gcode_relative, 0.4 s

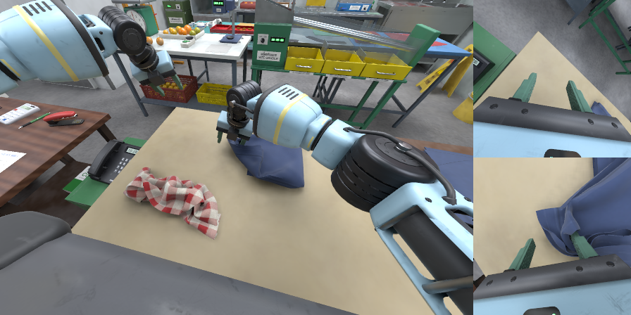R 610 132 33, 14 24 -96, 2 -97 -24, 70. L 690 366 173, 49 1 -87, 42 -88 23, 60. Base. Camera 209 17 443, 63 14 -77, 22 -98 0

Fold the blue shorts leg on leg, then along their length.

T1 G91 G1 X-4.2 Y6.2 Z28.7 A2.5 B-1.5 C0.0 S70.2
